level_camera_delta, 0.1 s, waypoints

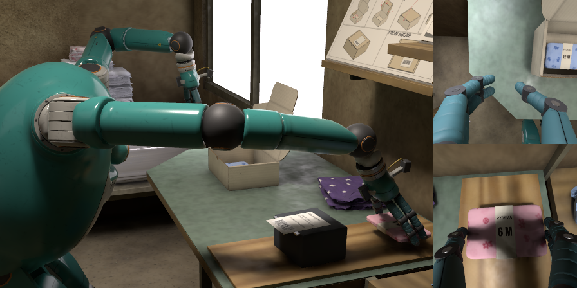R 407 518 1168, 47 87 17, 31 1 -95, 126, tips 0 -74 146, 12 73 147, -12 75 146. L -64 407 1803, 20 98 6, 29 0 -96, 34, tips 0 26 145, 12 -25 147, -12 -25 147. Base. Camera 571, 0 27 96, 100 0 0

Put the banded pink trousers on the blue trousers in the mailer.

R474482547499499500486t500510503i500492503m500496502 L500500500500500500501t500501500i500499500m500499500 B500500500
